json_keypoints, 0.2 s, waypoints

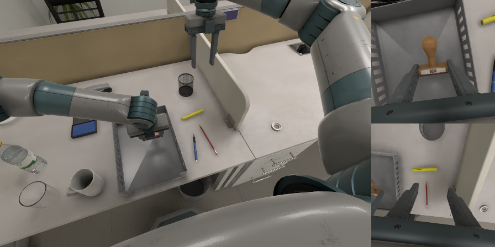R 643 -265 275, -15 2 -99, -4 -100 -2, 64. L 495 -3 90, 29 0 -96, -4 -100 -1, 61. Camera 125 -24 681, 54 -18 -82, -31 -95 0
{"right": {"points": [660.0, -268.1, 393.9, 644.1, -223.5, 275.9, 641.1, -307.4, 274.5]}, "left": {"points": [459.6, -2.7, 204.7, 493.2, -43.6, 89.7, 496.2, 37.1, 90.2]}}

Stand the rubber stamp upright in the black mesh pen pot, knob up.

{"right": {"points": [672.1, -221.0, 391.9, 648.3, -174.6, 276.0, 644.5, -258.5, 273.6]}, "left": {"points": [463.3, -29.1, 218.5, 518.7, -66.0, 112.6, 522.4, 4.7, 113.6]}}
